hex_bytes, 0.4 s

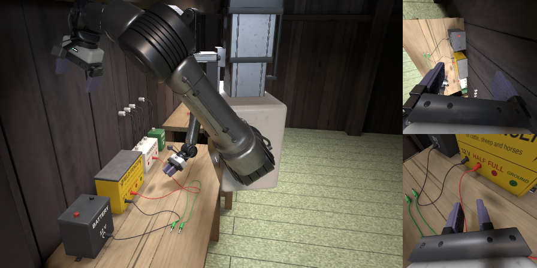R -180 770 1301, -66 49 -57, -66 -1 75, 28. L -345 152 765, -40 91 13, -84 -42 34, 94. Base. Camera 887, 0 39 92, 100 0 0

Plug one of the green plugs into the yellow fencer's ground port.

8F92DBA4CBDF8025DAB3A800800800800800800000800800800
